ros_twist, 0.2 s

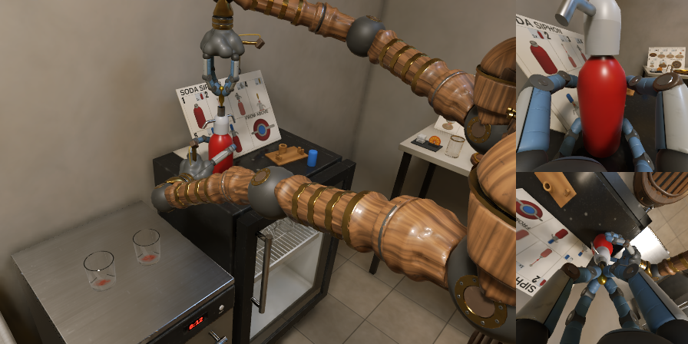R 814 -342 327, 0 0 -100, 31 95 0, 12, tips 0 -15 178, 16 0 179, 0 17 178, -16 0 179. L 814 -335 92, 0 -100 0, -70 0 71, 111, tips 0 66 178, 66 -1 179, 2 -65 179, -64 1 178. Base. Camera 213 626 724, 37 -77 -52, -89 -46 6

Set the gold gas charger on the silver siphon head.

right_twist: {linear: {x: 0.003, y: -0.001, z: -0.067}, angular: {x: 0.00, y: 0.01, z: 0.00}}
right_gripper: {position: 0.000}
right_thumb: {thumb_x: 0.000, thumb_y: 0.000, thumb_z: 0.000}
right_index: {index_x: 0.000, index_y: 0.000, index_z: 0.000}
right_middle: {middle_x: 0.000, middle_y: 0.000, middle_z: 0.000}
right_ring: {ring_x: 0.000, ring_y: 0.000, ring_z: 0.000}
left_twist: {linear: {x: 0.000, y: 0.000, z: 0.000}, angular: {x: 0.00, y: 0.00, z: 0.00}}
left_gripper: {position: 0.096}
left_thumb: {thumb_x: 0.000, thumb_y: 0.000, thumb_z: 0.000}
left_index: {index_x: 0.000, index_y: 0.000, index_z: 0.000}
left_middle: {middle_x: 0.000, middle_y: 0.000, middle_z: 0.000}
left_ring: {ring_x: 0.000, ring_y: 0.000, ring_z: 0.000}
cmd_vel: {linear: {x: 0.000, y: 0.000}, angular: {z: 0.00}}
